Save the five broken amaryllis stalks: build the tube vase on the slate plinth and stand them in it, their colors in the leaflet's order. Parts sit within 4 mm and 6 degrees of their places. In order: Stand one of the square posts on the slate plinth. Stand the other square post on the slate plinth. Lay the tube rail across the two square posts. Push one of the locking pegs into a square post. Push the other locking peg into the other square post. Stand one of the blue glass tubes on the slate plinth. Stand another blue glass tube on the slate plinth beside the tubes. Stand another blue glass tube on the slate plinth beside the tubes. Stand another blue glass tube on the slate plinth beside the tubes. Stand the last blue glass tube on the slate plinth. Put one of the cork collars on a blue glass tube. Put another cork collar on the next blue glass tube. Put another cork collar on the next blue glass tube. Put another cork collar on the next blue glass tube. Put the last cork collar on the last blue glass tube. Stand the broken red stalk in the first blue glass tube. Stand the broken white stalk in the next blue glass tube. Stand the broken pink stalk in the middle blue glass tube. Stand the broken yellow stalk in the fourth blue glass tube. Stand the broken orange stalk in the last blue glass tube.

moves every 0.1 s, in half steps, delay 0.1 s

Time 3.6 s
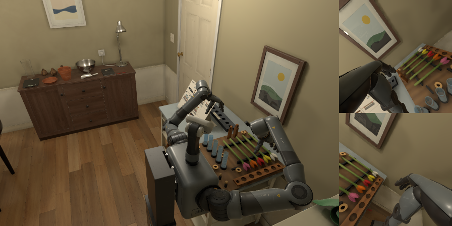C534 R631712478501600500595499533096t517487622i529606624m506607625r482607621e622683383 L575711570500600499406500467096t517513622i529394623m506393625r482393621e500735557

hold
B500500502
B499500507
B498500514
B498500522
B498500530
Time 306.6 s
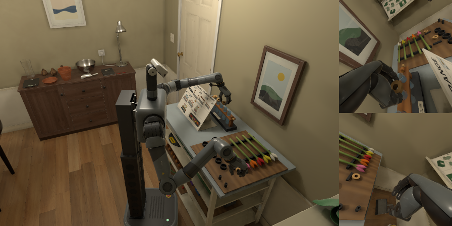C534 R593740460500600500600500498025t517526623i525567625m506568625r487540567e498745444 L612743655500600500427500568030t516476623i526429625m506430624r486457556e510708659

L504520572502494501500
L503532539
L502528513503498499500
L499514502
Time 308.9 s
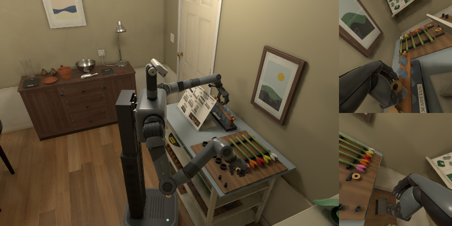C534 R593741460500600500600500498025t517526623i525567625m506568625r487540567e497745444 L613754668497600495424501565030t516476623i526429625m506430624r486457556e516709656

hold
L498504499
L497506501
L499506502
L500502500
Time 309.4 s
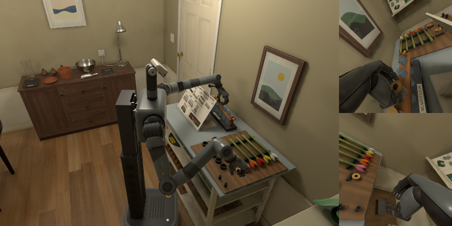C534 R593741460500600500600500498025t517526623i525567625m506568625r487540567e497745444 L612755668497600495424501565030t516476623i526429625m506430624r486457556e516709656

hold
hold
Lt501486497i500508498m500506499
hold
Lt500490498i500506499m500505499
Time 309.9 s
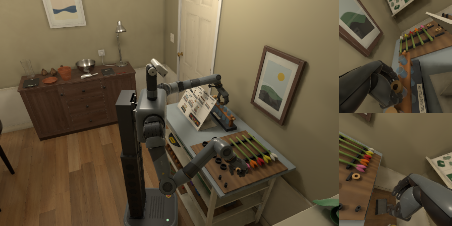C534 R593741460500600500600500498025t517526623i525567625m506568625r487540567e497745444 L613755668497600495424501565030t516476623i526429625m506430624r486457556e516710656

Lt500496500i500502500m500502500
Lt501500500i500499500m500500499
Lt501501500i500498500m500499500
Lt501501500i500498500m500498500
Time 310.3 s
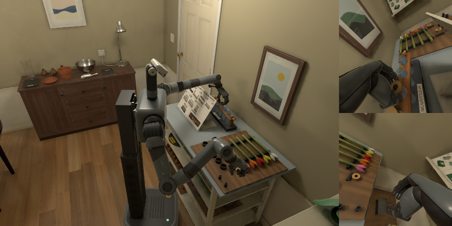C534 R593741460500600500600500498025t517526623i525567625m506568625r487540567e497745444 L613755668498600495424501565032t516477624i526429625m506429625r486457556e516709656

Lt500502500i500497500m500497500
Lt500506500i500495500m500494500r500501502
Lr500501505
Lr500503506
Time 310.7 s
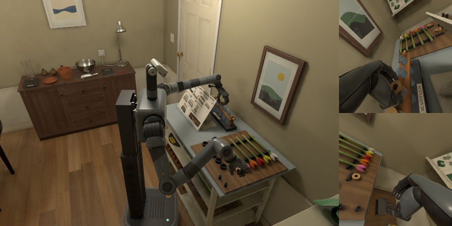C534 R593741460500600500600500498025t517526623i525567625m506568625r487540567e497745444 L613755668497600495424501565038t516480624i526425625m506426625r486458556e516709656

Lr500502506
Lr500501505
Lr500500504
L500498500
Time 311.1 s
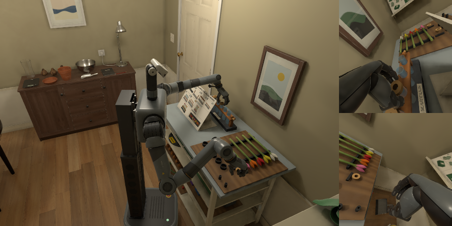C534 R593741460500600500600500498025t517526623i525567625m506568625r487540567e497745444 L613755668497600495424501565045t516484623i526423625m506422625r487460564e516709656

L500486500
L500472500r500500501
L500468500
L498474499
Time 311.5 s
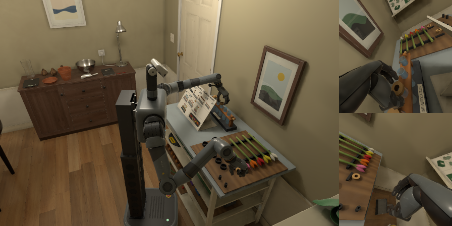C534 R593741460500600500600500498025t517526623i525567625m506568625r487540567e497745444 L613752668497600495424501565045t516484623i526423625m506422625r487460566e516709656

L498484499
L500494500
hold
hold
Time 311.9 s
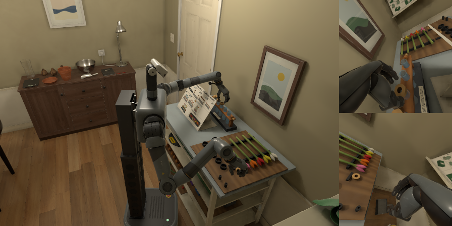C534 R593741460500600500600500498025t517526623i525567625m506568625r487540567e497745444 L613749668498600495424501565045t516484623i526423625m506422625r487460567e516707657

L505500474503500503500t500502500i500498500m500498500
L509500446506500506500
L513500417509498510500
L516500397510496512500
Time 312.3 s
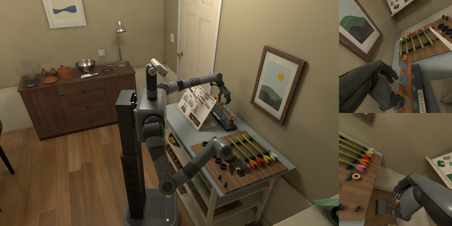C534 R593740460500600500600500498025t517526623i525567625m506568625r487540567e498745444 L614749661494600498424497565048t516485623i526421625m506421625r487460567e516708657

L518500387510496512500e519502490
L516500387511498510500
L511500387510498508500
L506502385509498505500
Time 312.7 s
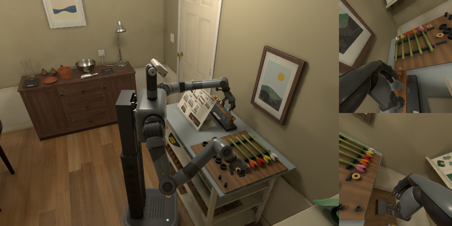C534 R593741460500600500600500498025t517526623i525567625m506568625r487540567e498745444 L617749637485599506423485562049t516486623i526421625m506420625r487460567e519709654

L502500384508498503500
L497500384506498500500
L492500387505498498500
L487500389503498497500
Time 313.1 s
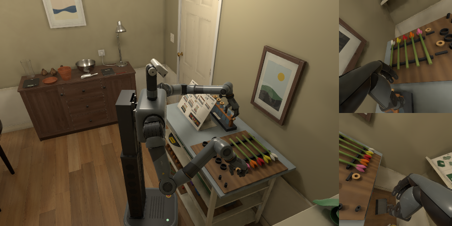C534 R593741460500600500600500498025t517526623i525567625m506568625r487540567e498745444 L617749612484598512422480560049t516486623i526421625m506420625r487460567e524712650

L483500389499498496500
L479500388498500493500
L474500390498500493500
L469500393496500492500
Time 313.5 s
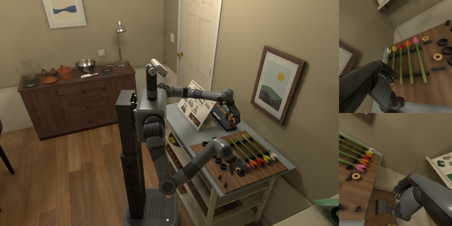C534 R593741460500600500600500498025t517526623i525567625m506568625r487540567e498745444 L614749588487598512421483559049t516486623i526421625m506420625r487460567e527716645

L464500393495500492500
L459502396492500493500
L454502398490502492500
L451504399490502492500
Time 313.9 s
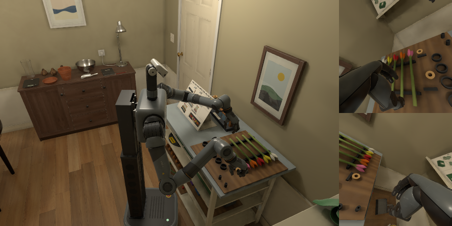C534 R593741460500600500600500498025t517526623i525567625m506568625r487540567e498745444 L606749565493599508420490559049t516486623i526421625m506420625r487460567e530722639

L452516404490502492500
L456534411490502492500e495532473
L466564435491500495500
L479590463
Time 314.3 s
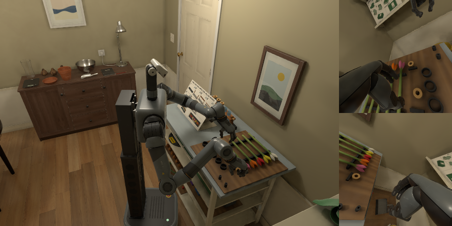C534 R593741460500600500600500498025t517526623i525567625m506568625r487540567e498745444 L597754545499600501420499561049t516486623i526421625m506420625r487460567e530728632

L492600487
L499596497
L500576500
L499552502
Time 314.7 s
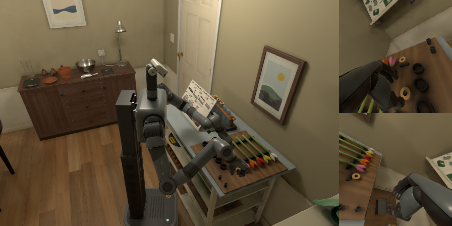C534 R593741460500600500600500498025t517526623i525567625m506568625r487540567e498745444 L595774542499600500420499560049t516486623i526421625m506420625r487460567e524736629

L500526500
hold
hold
hold
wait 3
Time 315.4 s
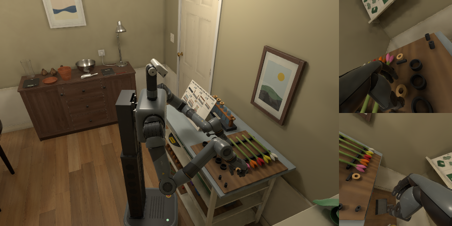C534 R593741460500600500600500498025t517526623i525567625m506568625r487540567e498745444 L595779542499600500420499560049t516486623i526421625m506420625r487460567e522738629

L500516500
L501532498
L501538498
L500530500500498500500
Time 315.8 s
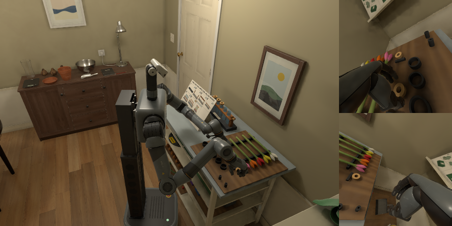C534 R593741460500600500600500498025t517526623i525567625m506568625r487540567e498745444 L595784541499600500420499560049t516486623i526421625m506420625r487460567e522739628

L500518500
hold
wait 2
Lt500494500i499506500m500506500
Lt500488500i499511500m500511500
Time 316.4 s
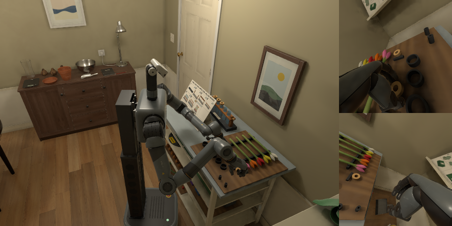C534 R593741460500600500600500498025t517526623i525567625m506568625r487540567e498745444 L595787541499600500420499560049t516486623i526421625m506420625r487460567e521740627

Lt500488500i499512500m500512500
Lt501497500i500501500m500501500
Lt501493499i500502499m500502499r500499498
Lt502487497i500505498m500504498r500500497
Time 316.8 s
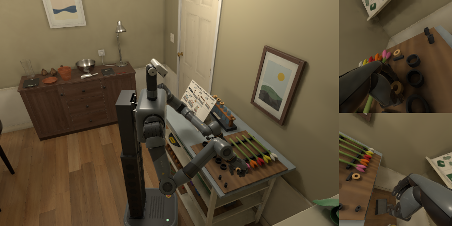C534 R593741460500600500600500498025t517526623i525567625m506568625r487540567e498745444 L595787541499600500420499560033t516478624i526429625m506429625r487460567e521740627

Lt501486496i499507498m500507497
Lt501485496i499509498m500508497r500500497
Lr500500497
Lr500500497
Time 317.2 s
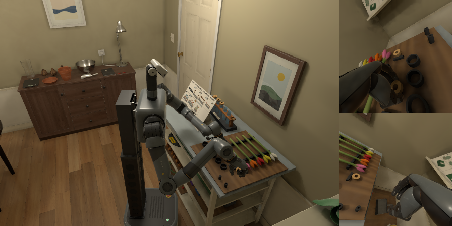C534 R593741460500600500600500498025t517526623i525567625m506568625r487540567e498745444 L595787541499600500420499560031t517476623i526429624m506429624r487460563e521740627

Lr500500497
L498486499
L498464499r500499497
L500434500
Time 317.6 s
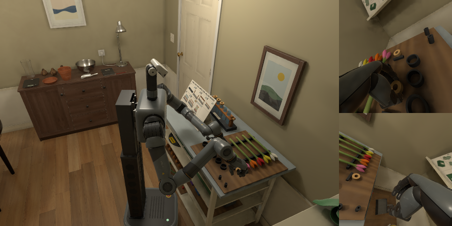C534 R593741460500600500600500498025t517526623i525567625m506568625r487540567e498745444 L595786541499600500420499560030t517476623i526429624m506429624r487460560e521740627

L500410500
L499394502t500486497r500499499e532464512
L499388502
L503390514
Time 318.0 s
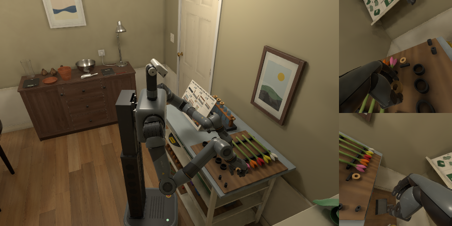C534 R593741460500600500600500498025t517526623i525567625m506568625r487540567e498745444 L595768542500600500420500560030t517476623i526429624m506429624r487459558e525735629

L507398532501502503500
L512418560
L518444585500502500500
L520472603
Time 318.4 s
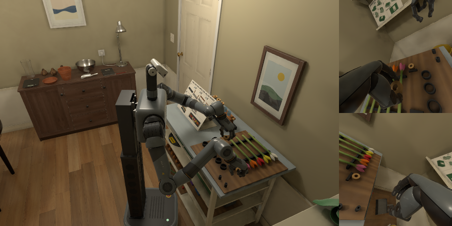C534 R593741460500600500600500498025t517526623i525567625m506568625r487540567e497745444 L597747548499600501420499560030t516476623i526430624m506429624r487458557e529727634

L522490610500502500500
L524498611
L524500609500502500500
L524500609
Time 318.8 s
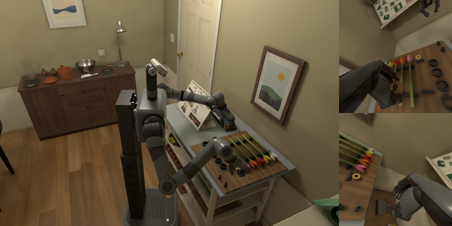C534 R593740460500600500600500498025t517526623i525567625m506568625r487540567e498745444 L601743572500600500421500561030t516476623i526430624m506429624r487458557e521722646

L524500611500502500500
L522500610
L522500610502502501500
L524498611t502485497r500499499
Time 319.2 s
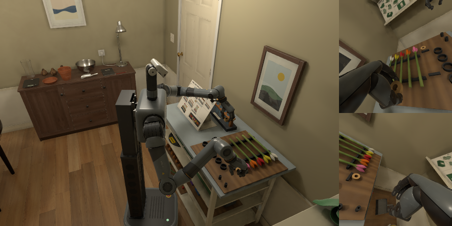C534 R593741460500600500600500498025t517526623i525567625m506568625r487540567e497745444 L606743595500600500422500563030t516476623i526430624m506429624r487458557e513717654

L524500611
L524500611500502500500
L524500611
L524498611
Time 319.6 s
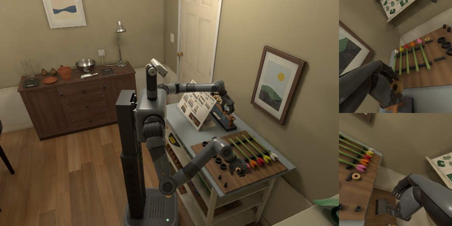C534 R593741460500600500600500498025t517526623i525567625m506568625r487540567e497745444 L611743619500600500423500564030t516476623i526430624m506429624r486457556e510713658

L524498609500502500500
L522502604
L520510597
L514520573503500499500
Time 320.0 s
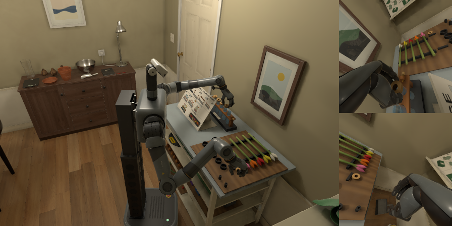C534 R593740460500600500600500498025t517526623i525567625m506568625r487540567e497745444 L616743643499600499424500565030t516476623i526430624m506429624r486457556e512710657

L507532539
L503528514
L501514503
hold
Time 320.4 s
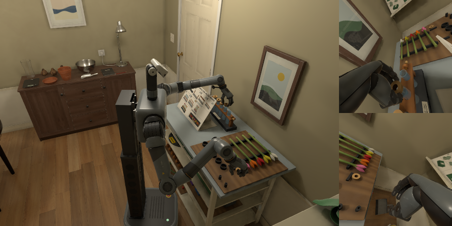C534 R593741460500600500600500498025t517526623i525567625m506568625r487540567e497745444 L618749654500600500424500565030t516476623i526430624m506429624r486457556e515711656

hold
hold
hold
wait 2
L494506500499502504500
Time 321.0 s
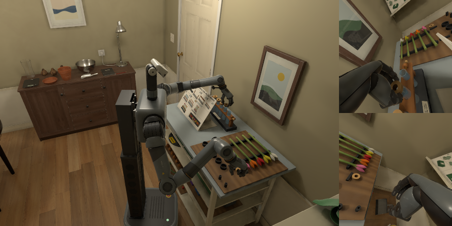C534 R593741460500600500600500498025t517526623i525567625m506568625r487540567e497745444 L618749653500600500424500565030t516476623i526430624m506429624r486457556e515711656

L491512501498502506500
L496512501
L500510500
L502508501
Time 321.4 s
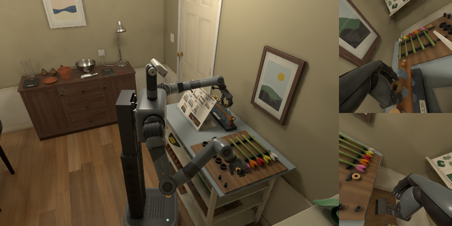C534 R593741460500600500600500498025t517526623i525567625m506568625r487540567e497745444 L617751653498600499425499566030t516476623i526430624m506429624r486457556e515711656

L503508499
L503508499
L500506500
L497506501
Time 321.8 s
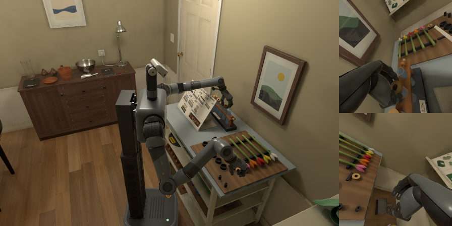C534 R593741460500600500600500498025t517526623i525567625m506568625r487540567e497745444 L617753653497600499425499566030t516476623i526430624m506429624r486457556e516712655

hold
hold
hold
L500508500
L500512500
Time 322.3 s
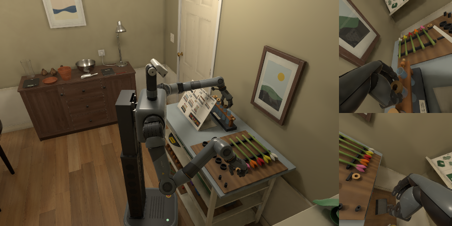C534 R593741460500600500600500498025t517526623i525567625m506568625r487540567e497745444 L617753653498600499425499566030t516476623i526430624m506429624r486457556e516712655

hold
L499510502
hold
hold
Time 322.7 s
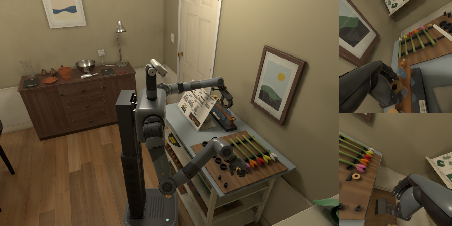C534 R593741460500600500600500498025t517526623i525567625m506568625r487540567e497745444 L617753653498600499425499566030t516476623i526430624m506429624r486457556e516712655

Lt501492498i500504499m500503499
Lt499500500i500501500m500501500
Lt500501500i500499500m500499500
Lt500502500i500498500m500498500
Lt501502500i500498500m500498500
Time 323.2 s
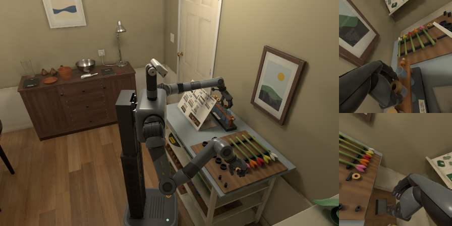C534 R593741460500600500600500498025t517526623i525567625m506568625r487540567e497745444 L617755653497600499425498566033t515478623i526428624m506428624r486457556e516712655

Lt500502500i500497500m500497500
Lt501505500i500495500m500495500r500501504
Lt501505500r500501505
Lr500501505
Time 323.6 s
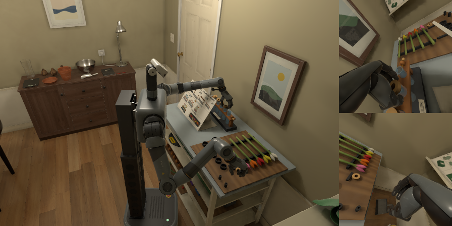C534 R593740460500600500600500498025t517526623i525567625m506568625r487540567e498745444 L617755653497600499425498566041t516481623i526424624m506424624r487458558e516712655

L500500500r500501505
Lr500501505
Lr500501504
L500492500r500501503
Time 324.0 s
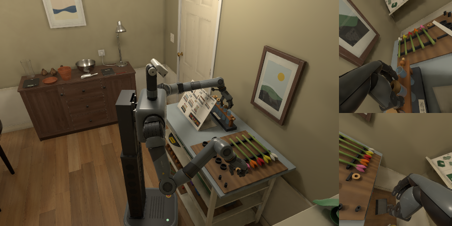C534 R593741460500600500600500498025t517526623i525567625m506568625r487540567e498745444 L617755653497600499425498566045t517484623i526422624m506422624r487459565e516712655

L500478500
L500470500
L498470499
L498480499
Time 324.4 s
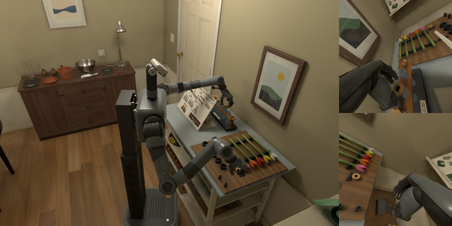C534 R593741460500600500600500498025t517526623i525567625m506568625r487540567e498745444 L617750653498600499425499566046t517484623i526422624m506422624r487460567e516711655

L500490500
hold
hold
hold
L498504476500502500500t500502500i500498500m500498500
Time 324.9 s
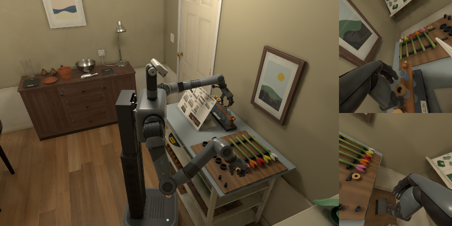C534 R593741460500600500600500498025t517526623i525567625m506568625r487540567e497745444 L617748653497600499425499566046t517484623i526422624m506422624r487460567e516710656

L498508448500504500500
L497514420500506500500
L498516401500508500500
L497518392500510500500
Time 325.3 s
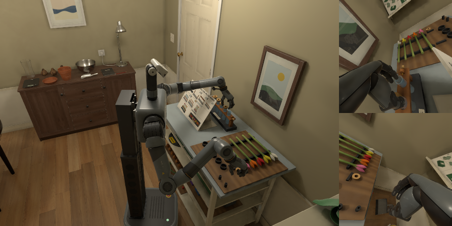C534 R593740460500600500600500498025t517526623i525567625m506568625r487540567e498745444 L617750644498600499426499568049t517485623i527421624m506420624r487460567e515713655

L497518390498510499500e507518488
L498518389498510499500e512516485
L497516390500510500500
L495518390500510500500
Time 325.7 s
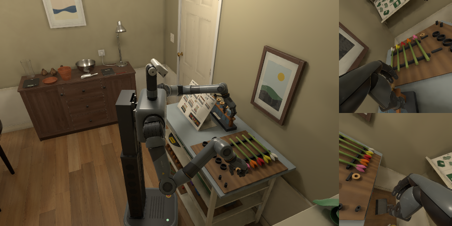C534 R593740460500600500600500498025t517526623i525567625m506568625r487540567e497745444 L617753620498600500431499573049t517486623i527421624m506420624r487460567e516717653

L497518390499510497500
L497518390499510497500
L497518390500510500500
L497516390500512500500
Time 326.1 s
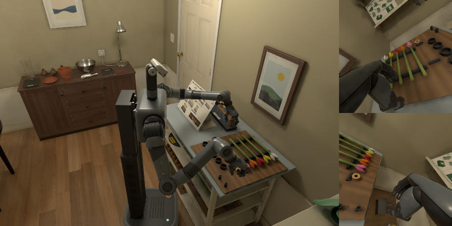C534 R593741460500600500600500498025t517526623i525567625m506568625r487540567e497745444 L616757596498600500437499578049t517486623i527421624m506420624r487460567e521722647

L497516390498510499500
L497518390499510497500
L497518390499510497500
L497518392500510500500
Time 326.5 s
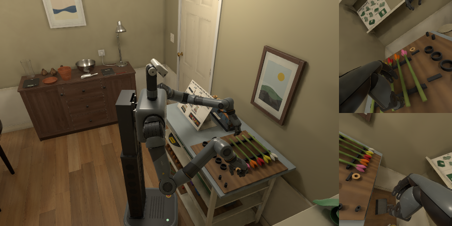C534 R593741460500600500600500498025t517526623i525567625m506568625r487540567e498745444 L616761572498600500443499582049t517486623i527421624m506420624r487460567e528726637

L497516390500510500500
L497516390499510497500
L497518390499510497500
L497518390501510498500
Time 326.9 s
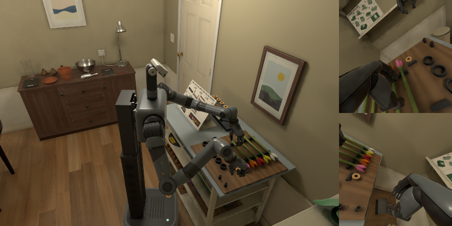C534 R593741460500600500600500498025t517526623i525567625m506568625r487540567e497745444 L615765549499600500450499586049t517486623i527421624m506420624r487460567e535728624

L497516392501510498500
L497516390499510497500
L498518393498510499500
L499528404498508499500
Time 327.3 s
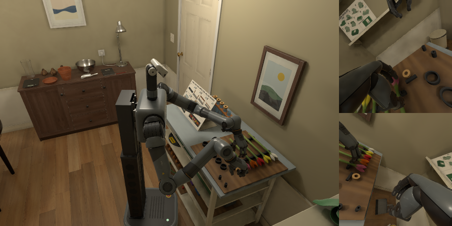C534 R593741460500600500600500498025t517526623i525567625m506568625r487540567e497745444 L615769525499600500457499590049t517486623i527421624m506420624r487460567e542728607

L499536421499506497500
L498540452
L500538483
L500524500500500500500
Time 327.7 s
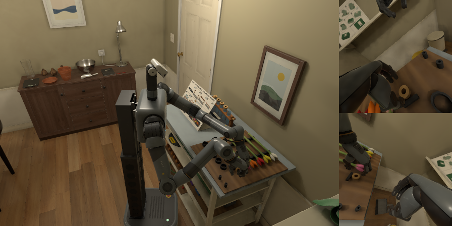C534 R593741460500600500600500498025t517526623i525567625m506568625r487540567e497745444 L614776507500600500461500592049t517486623i527420624m506420624r487460567e544727593

L499508502
hold
hold
hold
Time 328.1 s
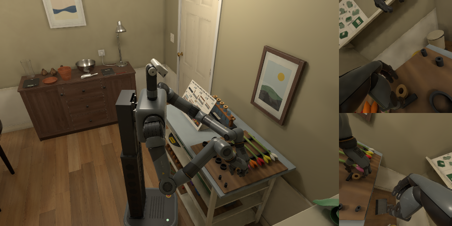C534 R593741460500600500600500498025t517526623i525567625m506568625r487540567e497745444 L614779507499600500461500592049t517486623i527420624m506420624r487460567e543727592

hold
hold
L500516500
L499534497499498502500
